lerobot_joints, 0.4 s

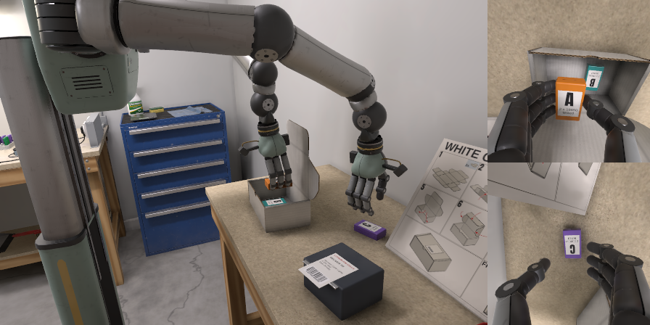R joints 85 14 -124 46 -52 18 -74, 704 -200 959, 11 6 -99, -89 -43 -13, 57, tips 0 -39 145, 23 36 146, 0 36 147, -23 37 146. L joints 87 2 -112 88 -67 -9 87, 493 -38 987, 11 0 -99, -2 100 0, 36, tips 0 28 145, 23 -26 146, 0 -25 147, -23 -25 146. Torso joints 921. Base. Camera 252 -929 1367, 15 93 -33, 98 -19 -7
{"right_j1.pos": 85.0, "right_j2.pos": 13.9, "right_j3.pos": -124.2, "right_j4.pos": 46.3, "right_j5.pos": -51.9, "right_j6.pos": 17.9, "right_j7.pos": -73.9, "right_grip.pos": 45, "right_thumb_x.pos": 0.0, "right_thumb_y.pos": -38.6, "right_thumb_z.pos": 144.6, "right_index_x.pos": 23.0, "right_index_y.pos": 36.5, "right_index_z.pos": 146.4, "right_middle_x.pos": 0.0, "right_middle_y.pos": 36.3, "right_middle_z.pos": 146.9, "right_ring_x.pos": -23.0, "right_ring_y.pos": 36.9, "right_ring_z.pos": 146.4, "left_j1.pos": 87.0, "left_j2.pos": 2.2, "left_j3.pos": -111.9, "left_j4.pos": 87.9, "left_j5.pos": -67.4, "left_j6.pos": -8.9, "left_j7.pos": 86.9, "left_grip.pos": 28, "left_thumb_x.pos": 0.0, "left_thumb_y.pos": 28.0, "left_thumb_z.pos": 144.6, "left_index_x.pos": 23.0, "left_index_y.pos": -25.6, "left_index_z.pos": 146.4, "left_middle_x.pos": 0.0, "left_middle_y.pos": -25.3, "left_middle_z.pos": 146.7, "left_ring_x.pos": -23.0, "left_ring_y.pos": -25.3, "left_ring_z.pos": 146.3, "t1.pos": 920.6, "forward.pos": 0.0, "left.pos": 0.0, "turn_left.pos": 0.0}

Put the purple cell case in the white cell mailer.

{"right_j1.pos": 79.4, "right_j2.pos": 8.7, "right_j3.pos": -127.0, "right_j4.pos": 35.2, "right_j5.pos": -49.6, "right_j6.pos": 22.0, "right_j7.pos": -75.0, "right_grip.pos": 46, "right_thumb_x.pos": 0.0, "right_thumb_y.pos": -38.5, "right_thumb_z.pos": 144.7, "right_index_x.pos": 23.0, "right_index_y.pos": 36.0, "right_index_z.pos": 146.5, "right_middle_x.pos": 0.0, "right_middle_y.pos": 36.1, "right_middle_z.pos": 146.9, "right_ring_x.pos": -23.0, "right_ring_y.pos": 36.7, "right_ring_z.pos": 146.4, "left_j1.pos": 82.2, "left_j2.pos": -0.3, "left_j3.pos": -116.1, "left_j4.pos": 81.0, "left_j5.pos": -62.1, "left_j6.pos": -10.4, "left_j7.pos": 82.7, "left_grip.pos": 16, "left_thumb_x.pos": 0.0, "left_thumb_y.pos": -4.5, "left_thumb_z.pos": 130.8, "left_index_x.pos": 23.0, "left_index_y.pos": -8.6, "left_index_z.pos": 140.4, "left_middle_x.pos": 0.0, "left_middle_y.pos": -5.6, "left_middle_z.pos": 140.7, "left_ring_x.pos": -23.0, "left_ring_y.pos": -7.4, "left_ring_z.pos": 140.4, "t1.pos": 920.4, "forward.pos": 0.0, "left.pos": 0.1, "turn_left.pos": 0.0}
